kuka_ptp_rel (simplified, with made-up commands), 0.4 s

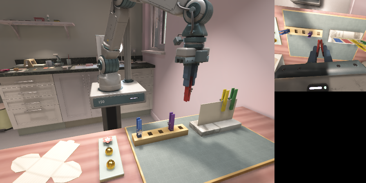R joints -21 27 9 90 -4 65 20, 530 252 231, -1 0 -100, -20 98 0, 17. Torso joints 539. Base. Camera 925 -54 363, -91 25 -33, 27 96 -1

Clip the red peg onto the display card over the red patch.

PTP_REL {A1 -0.74, A2 7.39, A3 9.99, A4 -9.65, A5 -7.06, A6 4.00, A7 -35.34}
GRIP(15.9)
